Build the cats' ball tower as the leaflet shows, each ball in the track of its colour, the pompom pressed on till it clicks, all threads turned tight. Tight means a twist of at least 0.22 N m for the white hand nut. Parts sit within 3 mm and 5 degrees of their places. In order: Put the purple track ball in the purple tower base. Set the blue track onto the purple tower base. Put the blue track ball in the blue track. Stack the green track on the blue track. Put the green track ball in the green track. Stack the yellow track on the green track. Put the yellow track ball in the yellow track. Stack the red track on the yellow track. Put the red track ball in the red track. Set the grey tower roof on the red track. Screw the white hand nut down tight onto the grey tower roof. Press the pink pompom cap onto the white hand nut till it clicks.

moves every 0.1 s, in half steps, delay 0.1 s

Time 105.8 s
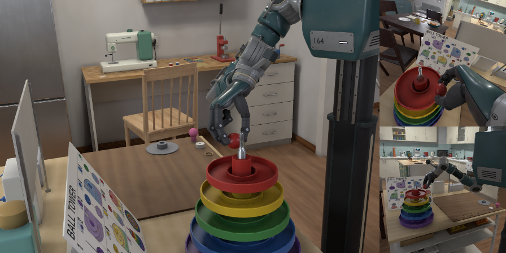C519 R520586477512593464405500468030t515523624i524567626m507568626r490542556l478542551e524582574

R503544497
R503534500
R503518500
hold
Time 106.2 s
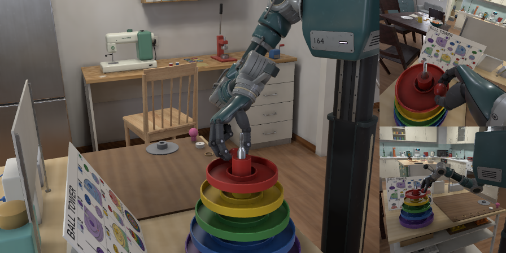C519 R521594475513593465406500467030t515523624i524567626m507568626r490542556l478542551e526584575

hold
R501502501t501511498i499494498m500495498r500501500
Rt500504499i500498499m500498499
R501504501t500499500i500501500m500501500r500499500
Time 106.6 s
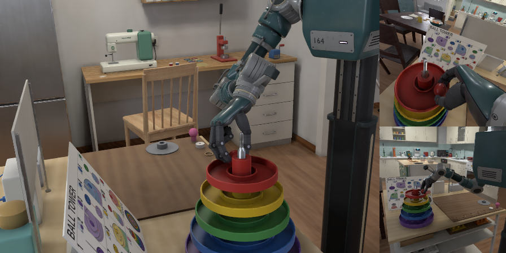C519 R520595475513593465406500467030t516522624i524568626m507568625r490543556l478542551e527584575

Ri500501500m500502500r500499500
Rt500498500i500502500m500502500
Rt500498500i500502500m500503500
R504498501t499495500i499506500m500506500r500500501l500499501
